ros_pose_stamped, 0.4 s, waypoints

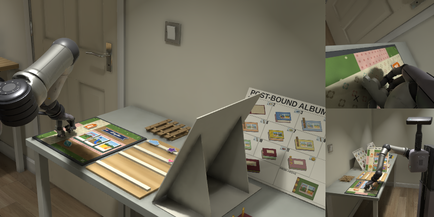R 540 27 812, -1 -10 -99, 100 -5 0, 19, tips 14 17 91, 14 61 92, 6 36 62, -8 34 55. Base. Camera -723 -888 1509, 87 35 -35, 38 -92 3
pose: {position: {x: 0.5402, y: 0.0270, z: 0.8120}, orientation: {x: 0.724, y: 0.688, z: -0.037, w: 0.034}}
gripper: {position: 0.0191}
thumb: {thumb_x: 0.0142, thumb_y: 0.0170, thumb_z: 0.0910}
index: {index_x: 0.0137, index_y: 0.0611, index_z: 0.0919}
middle: {middle_x: 0.0056, middle_y: 0.0363, middle_z: 0.0620}
ring: {ring_x: -0.0081, ring_y: 0.0342, ring_z: 0.0553}
base: {forward: 0.0000, left: 0.0000, turn_left: 0.000}

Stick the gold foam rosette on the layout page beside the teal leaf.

pose: {position: {x: 0.5424, y: 0.0274, z: 0.8159}, orientation: {x: 0.740, y: 0.672, z: -0.031, w: 0.030}}
gripper: {position: 0.0193}
thumb: {thumb_x: 0.0143, thumb_y: 0.0170, thumb_z: 0.0900}
index: {index_x: 0.0136, index_y: 0.0613, index_z: 0.0919}
middle: {middle_x: 0.0056, middle_y: 0.0363, middle_z: 0.0621}
ring: {ring_x: -0.0082, ring_y: 0.0344, ring_z: 0.0546}
base: {forward: 0.0000, left: 0.0001, turn_left: 0.000}
